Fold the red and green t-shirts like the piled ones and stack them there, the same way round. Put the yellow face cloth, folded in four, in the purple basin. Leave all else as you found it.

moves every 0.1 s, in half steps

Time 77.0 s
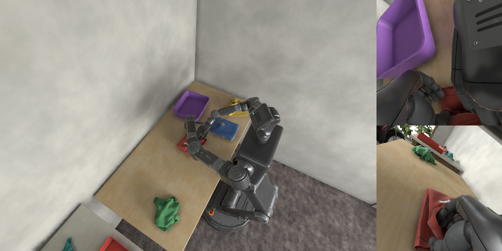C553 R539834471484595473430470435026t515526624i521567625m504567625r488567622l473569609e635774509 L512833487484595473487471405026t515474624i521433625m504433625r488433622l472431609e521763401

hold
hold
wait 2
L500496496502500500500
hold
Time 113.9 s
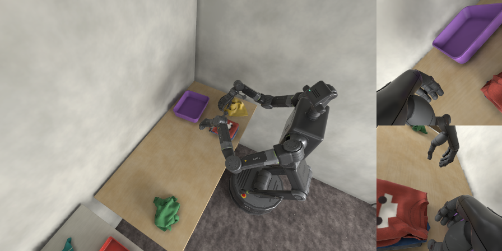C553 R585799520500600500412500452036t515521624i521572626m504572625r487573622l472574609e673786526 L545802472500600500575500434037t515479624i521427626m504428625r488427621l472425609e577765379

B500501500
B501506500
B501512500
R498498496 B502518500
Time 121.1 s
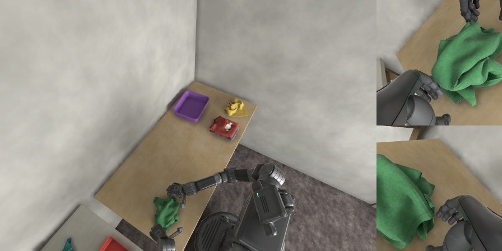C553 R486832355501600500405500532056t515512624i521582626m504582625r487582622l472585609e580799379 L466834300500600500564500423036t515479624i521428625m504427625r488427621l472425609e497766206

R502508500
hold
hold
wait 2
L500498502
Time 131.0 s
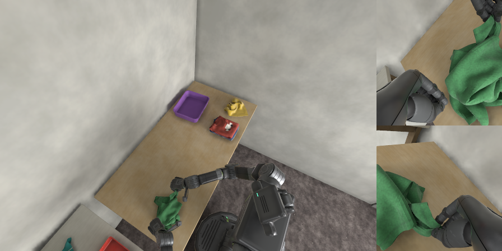C553 R489821362499600500405499530000t516543624i521555626m503544624r487547621l472549609e581798384 L464822307499600501563501422000t514452622i523450625m504451624r488449621l472447609e493766210

R512464524502492506500 L494462510502506504500t503487493i498510495m500503498
R512464526502492504500 L494462512504506502500t501496498i498504499m499501500
R512466526500492504500 L494466512504506502500t500505501i497499501m499499501
R512466528500492504500e512484532 L494466514504506502500
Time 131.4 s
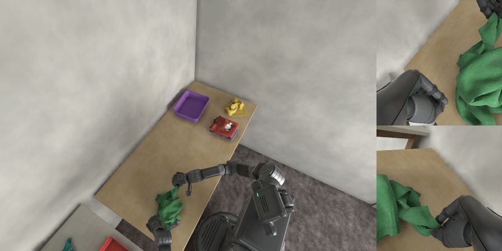C553 R491814367496600501403496525000t516543624i521555626m503544624r487547621l472549609e584796389 L462814309497600503559504420000t514454622i523449626m503451625r488449621l472447609e492763210

R512466530500492504500 L494466514504504504500t500504501i499501500m500498501
R512466528502492504500 L492466516504504504500t500502500
R514468528502494504500 L492468518502504502500
R512470528500494504500 L494470516502504502500
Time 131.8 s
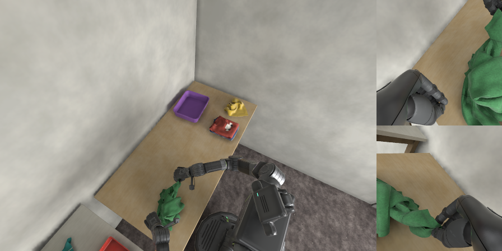C553 R493807373493600502402492520000t516543624i521556626m503544624r487547621l472549609e587793395 L460807313496600506557507418000t513456622i522450626m503450626r488449621l472447609e490762212

R508480518 L498480510
hold
hold
L502498500m500501500
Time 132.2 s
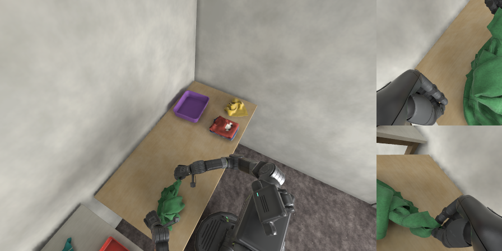C553 R493806375492600502402492519000t516543624i521556626m503544624r487547621l472549609e588792397 L460806313495600507556508418000t513457622i522450626m503449626r488449621l472447609e490761212

hold
Lm500501499
R502498502
hold
Lt501500500m501501500
hold
hold
Lm500501499
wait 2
L502502498500488500500t501504501i501496501m500497500r500496501l500497500
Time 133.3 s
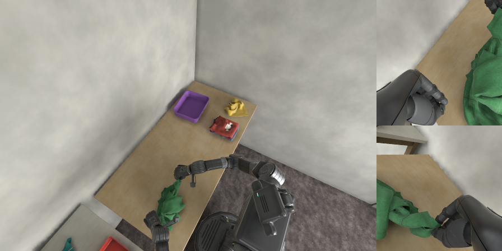C553 R493806375492600502402492519000t516543624i521556626m503544624r487547621l472549609e588792397 L460806313495600507556508418000t513457622i522450626m503450625r488449621l472447609e490761212

L500510496500474498500t501513501i502488501m500489501r500492500l499489501
L502516494500468498500t501520501i502482501m500479502r500481501l499483500
L502516494498466498500t500518501i500483501m501486500r500486500l500486500e500514512
L502516494498466498500i499487499m501489499r500491499
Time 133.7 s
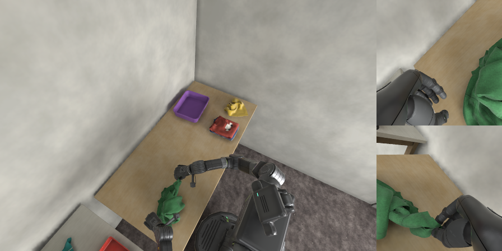C553 R493806375492600502402492519000t516543624i521556626m503544624r487547621l472549609e588792397 L460809312496600505573507432026t514474624i524434627m503433627r488434622l471432610e490765214

L500514494498466498500i498494499r500495499l501494500
L502516494498466498500i498498499r500496500
L502514494498466498500t501500500i498500499
L502514496498466498500
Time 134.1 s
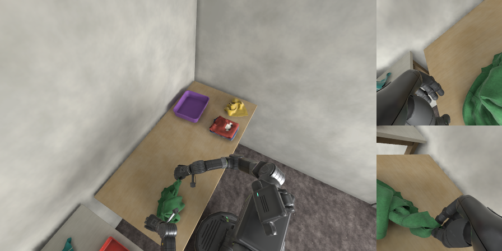C553 R493806375492600502402492519000t516543624i521556626m503544624r487547621l472549609e588792397 L460813310496600503588505452035t514479624i521428626m504429625r488429622l472426610e491769218

L502514496498466498500
L502514496498466498500
L502512498500466498500
L502512498500468498500
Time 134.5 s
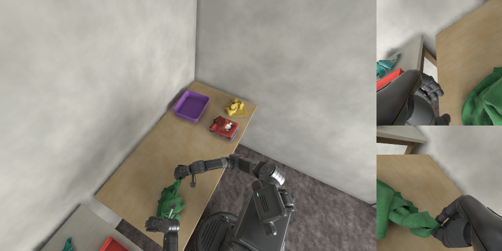C553 R493806375492600502402492519000t516543624i521556626m503544624r487547621l472549609e588792397 L460816310498600502597503476035t515478624i521429625m504429625r488428622l472426610e491775223

L504512496498468498500
L504512498498466496500
L504510500498466498500
L504512498498466498500e500516532
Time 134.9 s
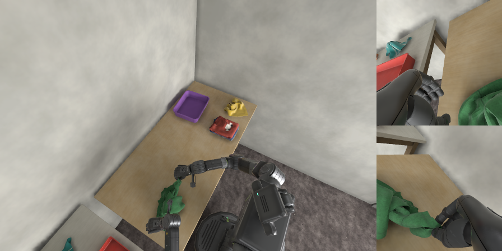C553 R493806375492600502402492519000t516543624i521556626m503544624r487547621l472549609e588792397 L460819309500600501600500501035t515478624i521429625m504429625r488428622l472426610e492780230

L506514498498466500500e502516532
L506516500498466500500e504518532
L508516502500466500500
L506516500500466500500
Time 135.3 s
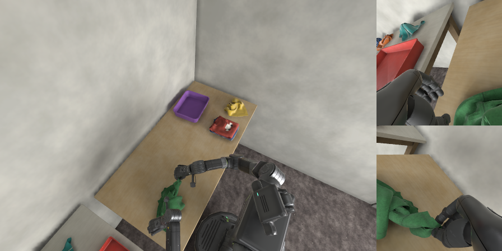C553 R493806375492600502402492519000t516543624i521556626m503544624r487547621l472549609e588792397 L461823309500600500596500527035t515478624i521429625m504429625r488428622l472426610e493783237

L506514500500466500500
L508514500500466500500
L508514502500468500500
L506512504500468500500e482484528
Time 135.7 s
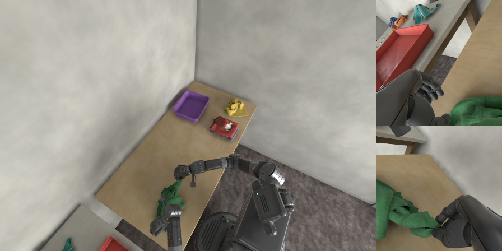C553 R493806375492600502402492519000t516543624i521556626m503544624r487547621l472549609e588792397 L462826309500600501587500550035t515478624i521429625m504429625r488428622l472426610e496788244

L506512504500466500500e454450522
L502520500498474500500e464460518
L504534500498486500500e492494514
L506528502500494500500e504508508
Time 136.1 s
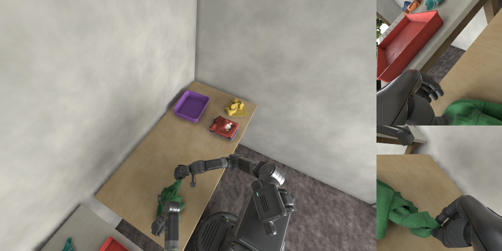C553 R493806375492600502402492519000t516543624i521556626m503544624r487547621l472549609e588792397 L463832310500600500576500565035t515478624i521429625m504429625r488428622l472426610e490782248

hold
hold
hold
L500498500
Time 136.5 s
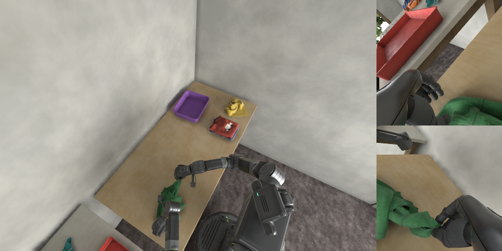C553 R493806375492600502402492519000t516543624i521556626m503544624r487547621l472549609e588792397 L463833310500600500575500566035t515478624i521429625m504429625r488428622l472426610e490782248

L500504500
L500512498
L500518496
L500518496
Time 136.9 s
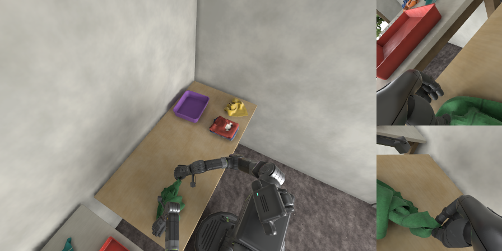C553 R493806375492600502402492519000t516543624i521556626m503544624r487547621l472549609e588792397 L463837309500600500575500566035t515478624i521429625m504429625r488428622l472426610e491783248

L500516498
L500516498
L500512498
L502508498
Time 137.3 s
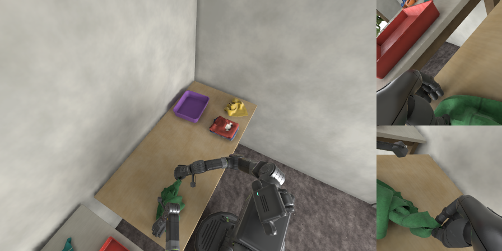C553 R494806375492600502402492519000t516543624i521556626m503544624r487547621l472549609e588792397 L462839309500600501575500566035t514478624i521429625m504429625r488428622l472426610e492784248

Lt501499501
L502506498
L502504498
Lt502499501
hold
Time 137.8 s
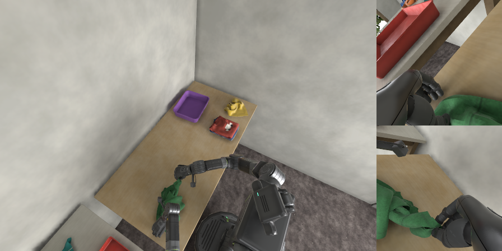C553 R494806375492600502402492519000t516543624i521556626m503544624r487547621l472549609e588792397 L462839309500600501575499566034t514477625i521429625m504429625r488428622l472426610e492784248

L502504498
Lt502500500
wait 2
Lt501494500i500504500m500504500r500505500l500504500
Lm500505500
L500502498t500494500i500504500m500505500r500506500l500504500
Lt500493499i500504500m500505500r500506500l500506500
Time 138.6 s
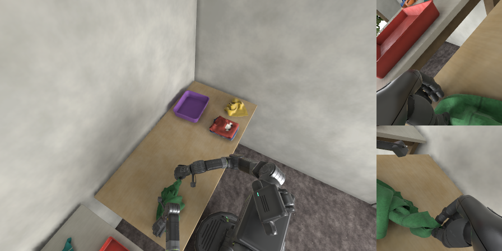C553 R494806375492600502402492519000t516543624i521556626m503544624r487547621l472549609e588792397 L462839309500600501575499566027t515474625i521432625m504433625r488433622l472430610e492784248

Lt500493499i500504500m500505500r500506500
Li500504500m500505500r500506500l501506500
Li500504500m500505500r500506500l501507500
L502502498t501496500i500504500m500505500r500506500
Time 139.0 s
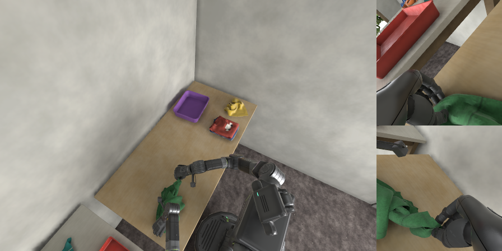C553 R494806375492600502402492519000t516543624i521556626m503544624r487547621l472549609e588792397 L462839309500600501575500566016t514469624i521437625m504439625r488440622l473437610e492784248

L502504498i500504500m500505500r500506500l500506499
Lt501496500i500504500m500505500r500506500l500506499
Lt500495500i500504500m500505500r500506500l500506500
Lt500495500i500504500m500505500r500506500
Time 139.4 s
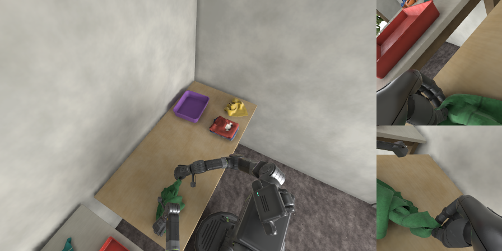C553 R494806375492600502402492519000t516543624i521556626m503544624r487547621l472549609e588792397 L462839309500600501575500566008t515467624i521442625m504445626r488448622l472445609e492784248

Lt500494500i500505500m500505500r500505499l500505500
Lt501494500i500505500m500506500l500505500
Lt501493500i500505500m500506500
L502502496t501498499i500505499r500501500
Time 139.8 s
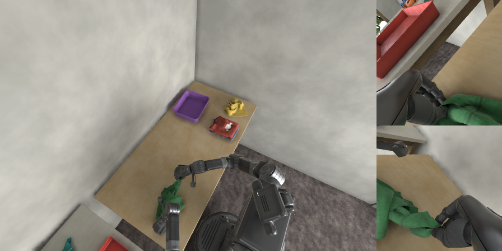C553 R494806375492600502402492519000t516543624i521556626m503544624r487547621l472549609e588792397 L462839309500600501575500566000t514463625i521447626m504450627r488452621l472450610e492784248

Li500506499
Li500506499
L502504498t500493498i500504499m500503498
Lt502481494i499507497m500506497
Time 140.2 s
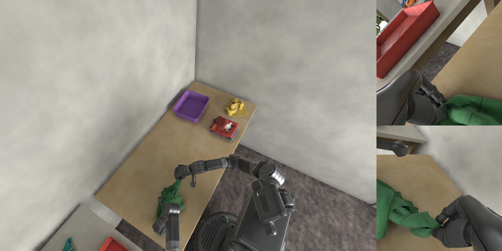C553 R493806375492600502402492519000t516543624i521556626m503544624r487547621l472549609e588792397 L462839309500600501575500566000t515465625i521451625m504452626r488453621l472451609e492784248

Lt503469488i499512494m501509495
Lt504463483i498515492m501510494
Lt504463483i498516492
hold
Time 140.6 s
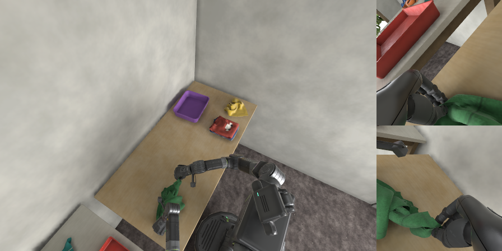C553 R494806375492600502402492519000t516543624i521556626m503544624r487547621l472549609e588792397 L462839309500600500575500566000t515462625i523450626m506451627r488453621l472451609e492784248

L500504498
hold
hold
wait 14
R502498502 L500490498500514500500
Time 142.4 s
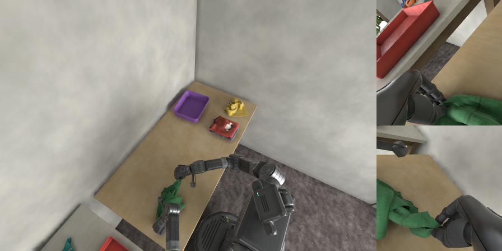C553 R494806375492600502402492519000t516543624i521556626m503544624r487547621l472549609e588792397 L462839309500600500575500566000t515461625i520448626m506450627r488453621l472451609e492784248

R504498506 L498474498498528500500
R508496510 L496460498498534500500
R510494512 L498454500500534500500
R510494514 L498452504500532500500
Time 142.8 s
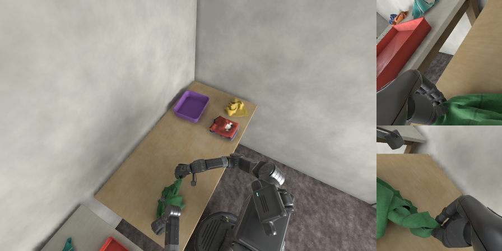C553 R495805377492600502402492519000t516543624i521556626m503544624r487547621l472549609e589792398 L461832309500600500588500547000t515461625i520448626m506450627r488453621l472451609e489780242

R510494514 L496452504500532500500
R508494512500498502500 L494458504500534500500
R508494510 L496466502500534502500e488470472
R508494508500496502500 L498472502500532504500e490470472
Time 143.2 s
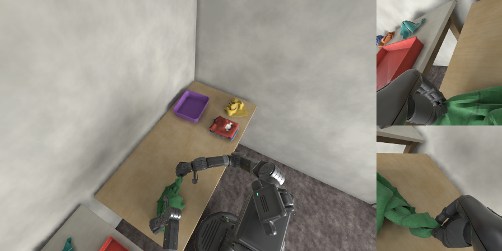C553 R496805380491600502402491518000t516543624i521556626m503544624r487547621l472549609e591791400 L460824310499600500597501524000t515461625i520448626m506450627r488453621l472451609e486774237

R506494510502496504500 L498472504502534504500
R506494510 L496470506502534502500
R506494512500496502500 L496468506500534502500
R506492512 L496468506500532504500
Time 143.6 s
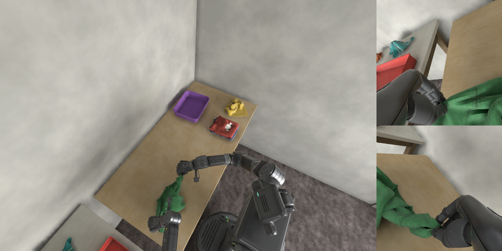C553 R497804382489599502402489515000t516543624i521556626m503544624r487547621l472549609e594790402 L459818311497600500600503499000t515461625i520448626m506450627r488453621l472451609e485768231

R506490514500496502500 L494468508502532504500
R506490514500496504500 L494468510502534504500
R506490516 L494466508500534504500
R506490514500498502500 L494464508500534504500
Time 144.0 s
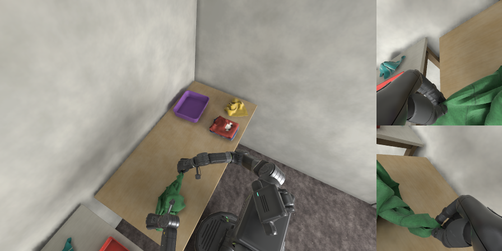C553 R498802385488599502402488513000t516543624i521556626m503544624r487547621l472549609e596789404 L457811313495600502596506474000t515461625i520448626m506450627r488453621l472451609e484763226

R506488516500496502500 L494464510502534502500
R506488518500496502500 L492464510502532502500
R506490516500496502500 L492464510502530504500e496470482
R504494508 L496478506500520502500
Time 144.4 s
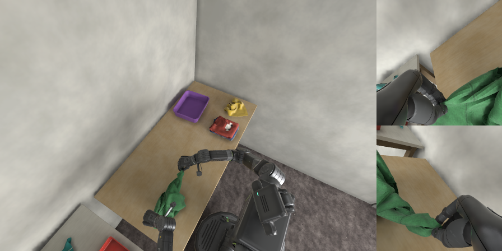C553 R499800388486599501401486510000t516543624i521556626m503544624r487547621l472549609e598787406 L455804315493600504587508452000t515461625i520448626m506450627r488453621l472451609e483758222

R504496504500500502500
hold
R502498500
hold
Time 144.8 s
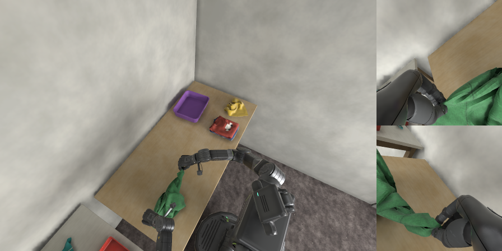C553 R499800389486599502402485510000t516543624i521556626m503544624r487547621l472549609e599787406 L455803316493600504586508449000t515461625i520448626m506450627r488453621l472451609e483757221

hold
R502498498
hold
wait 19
R502496502 L502494502500500502500
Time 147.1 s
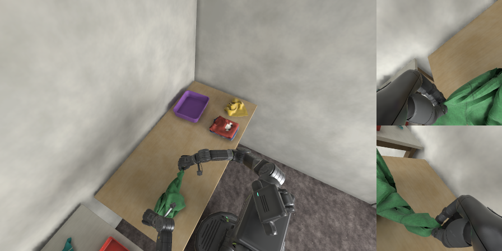C553 R499800389486599502402485510000t516543624i521556626m503544624r487547621l472549609e599787406 L455803316493600504586508449000t515461625i520448626m506450627r488453621l472451609e483757222

R500480516500502504500 L498474512504504506500
R496462534502504510500 L492454524508508510500
R496452540502504512500 L490444530508510512500
R496448540502504512500 L492442530508510514500
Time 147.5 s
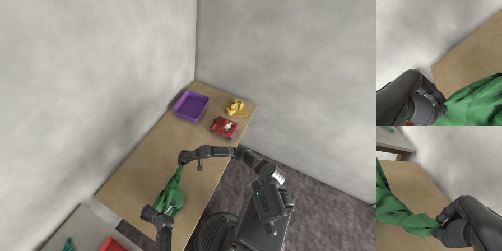C553 R498792395479598503403479512000t516543624i521556626m503544624r487547621l472549609e600785408 L453794321486599510582517445000t515461625i520448626m506450627r488453621l472451609e482755223

R496446538502504512500 L494440528510510514500
R498446536500506512500 L494440524510510512500
R498446534500506510500 L494438524508510512500
R498444532502504510500 L496438524508508512500
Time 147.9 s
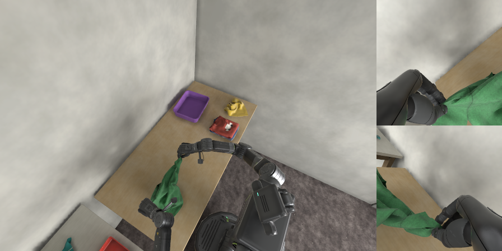C553 R496781403472596505405471516000t516543624i521556626m503544624r487547621l472549609e600781411 L451781327478596517576528441000t515461625i520448626m506450627r488453621l472451609e480753225

R500442532502504510500 L496438524508508512500e490480510
R502442530502504512500 L496440522508508512500
R502440528502504512500 L498438520508506510500
R502440526502504512500 L500436520508502510500
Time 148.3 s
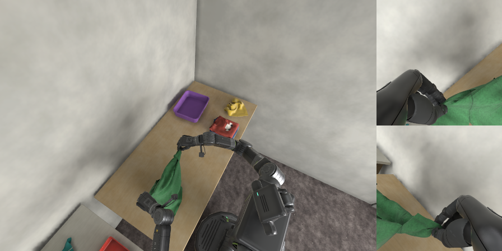C553 R496768410464593507409463518000t516543624i521556626m503544624r487547621l472549609e599777414 L450768332472593524570537439000t515461625i520448626m506450627r488453621l472451609e479749227

R502440524502504512500 L500436518508500510500
R502440522502504512500 L500438518508500510500
R502438522504504512500 L500438518508500510500
R502438522504504512500 L500438518508500510500e490478518
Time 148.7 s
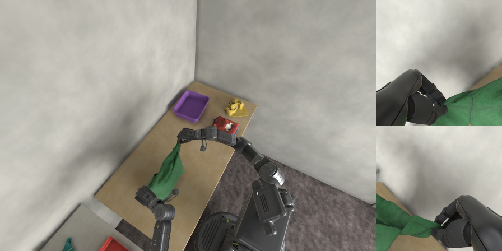C553 R496756415456589510413455519000t516543624i521556626m503544624r487547621l472549609e598773416 L449755337465589530567546442000t515461625i520448626m506450627r488453621l472451609e477747231

R502438520502504512500 L500440516508500508500
R504436520502504512500 L502438516508500508500
R504436518502504512500 L502438514508500508500
R504436518502504512500 L502438514508500510500
